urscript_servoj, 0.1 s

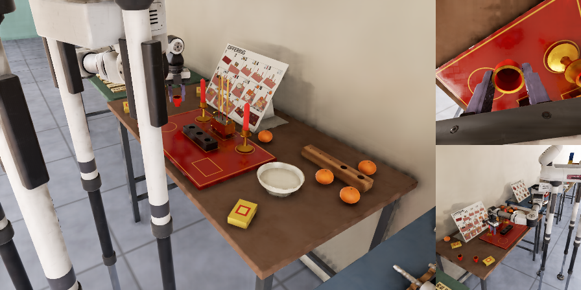R joints -91 81 92 112 100 92 -75, 621 256 108, 1 1 -100, 80 -61 0, 38. Torso joints 682. Base. Camera -311 -653 631, 69 52 -50, 60 -80 1
servoj([-1.5796, 1.4091, 1.5971, 1.9610, 1.7396, 1.6014, -1.3003])
rq_move(166)
set_torso([0.682])
set_base([0.000, 0.000, 0.0000])

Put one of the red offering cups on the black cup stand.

servoj([-1.6068, 1.3994, 1.5976, 2.1229, 1.7340, 1.6375, -1.3544])
rq_move(255)
set_base([0.000, 0.000, -0.0001])
